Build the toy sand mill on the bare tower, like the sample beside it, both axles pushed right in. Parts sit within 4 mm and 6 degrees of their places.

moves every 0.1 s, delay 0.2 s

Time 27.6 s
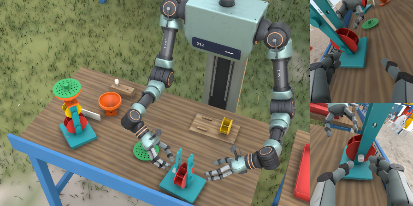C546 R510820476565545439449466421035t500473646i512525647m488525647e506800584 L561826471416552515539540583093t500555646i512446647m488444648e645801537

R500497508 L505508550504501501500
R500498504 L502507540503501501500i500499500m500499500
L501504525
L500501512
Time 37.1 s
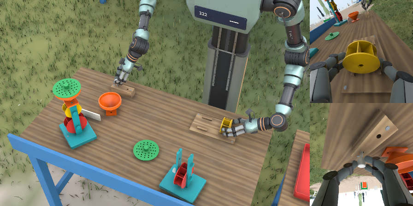C546 R448826607447584487522498402014t500483647i512515648m488514648e493740683 L582836534413542525539531587071t500546646i512458647m488458647e657765579

Rt500513495i500491497m500492497 Lt500495500i500505500m500505500
Rt500510496i500492497m500493497 Lt500495500i500505500m500505500
Lt500499500i500505500m500505500
Lt500501500i500505500m500499500
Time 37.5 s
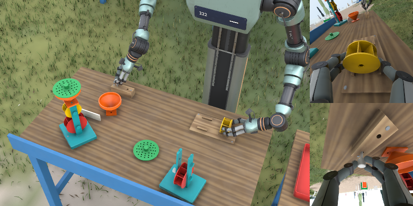C546 R448826607447584487522498402012t500485645i512514647m488513647e493740683 L582836534413542525539531587062t500543646i512464647m488463647e657765579

Rm500492497 Li500505500m500499500
Rt500510496i500491497 Li500505500
Li500505500
Li500505500
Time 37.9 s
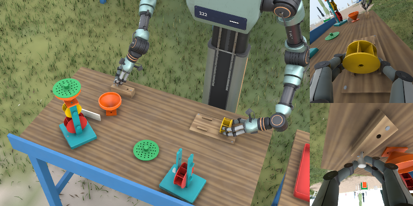C546 R448826607447584487522498402012t500485645i512514647m488513647e493740683 L582836534413542525539531587060t500543646i512469647m488463647e657765579

Li500505500
Rt500511496m500491497 Lt500496500i500502500m500503500
Ri500490497 Lt500490499i500504499m500507499
Lt500485498i500508498m500510499
Rt500512495 Lt500486498i500509497m500510498
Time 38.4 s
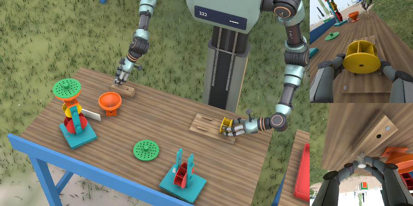C546 R448826607447584487522498402012t500485645i512514647m488513647e493740683 L582836534413542525539531587056t500542646i512473647m488464647e657765579

Lt500485498i500511498m500511499
Ri500490496 Li500510498
Rm500490496
Ri500489496 Lm500510498
